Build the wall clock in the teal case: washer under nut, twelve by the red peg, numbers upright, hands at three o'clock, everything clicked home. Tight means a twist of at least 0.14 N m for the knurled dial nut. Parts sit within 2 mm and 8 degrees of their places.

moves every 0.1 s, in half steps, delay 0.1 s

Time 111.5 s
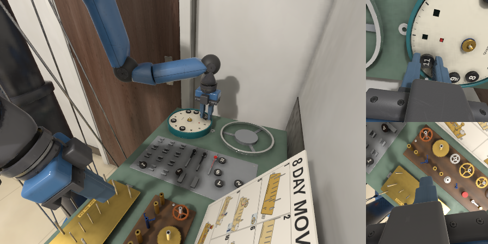C534 R463575302541589520543500410000e381554335 L523611423499600501411498545024e443556424

L500500500
hold
hold
hold
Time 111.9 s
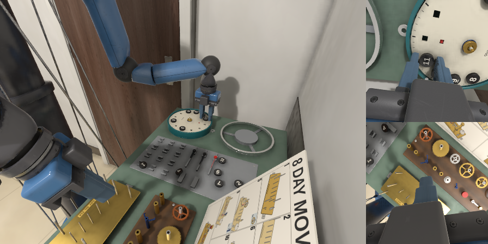C534 R463575302541589520543500410000e381554335 L523612423499600501411498545029e443556424

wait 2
L500494500498500498500
L498490498498500498484
L498492498
hold
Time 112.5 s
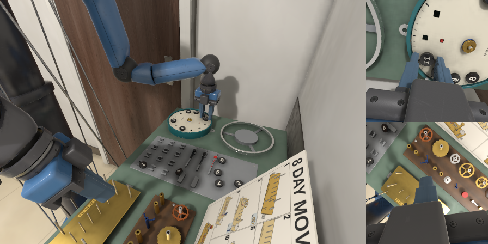C534 R463575302541589520543500410000e381554335 L522611422500600500411500545029e443556424

hold
hold
hold
L500502500
